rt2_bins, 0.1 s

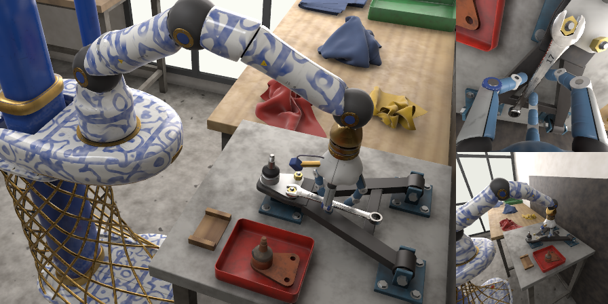R 638 -40 70, -2 5 -100, 14 99 4, 40, tips 0 -18 146, 27 18 147, -28 19 147. Base. Camera 692 -812 801, -28 73 -62, 93 36 0

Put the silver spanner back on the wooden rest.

0 128 128 128 128 128 128 214 128 131 128 128 128 128 128 128 128 128 128 128
